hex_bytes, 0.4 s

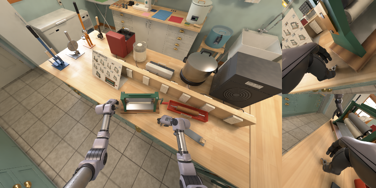R 188 862 187, -5 100 0, -87 -4 49, 34, tips 15 23 124, 23 72 125, 5 71 125, -11 40 66, -27 38 60. L -245 861 356, 4 100 3, -28 4 -96, 34, tips 15 -22 124, 23 -71 125, 5 -71 125, -11 -40 66, -27 -38 60. Base. Head 0 60. Camera 902, 0 87 50, 100 0 0

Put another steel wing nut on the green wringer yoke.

7FF7F78FF800800800A4C8008008008008008008008008008008008008008008007FC81291B7FE80181CA53800800800800800800800800800800800800800800800800800800800800
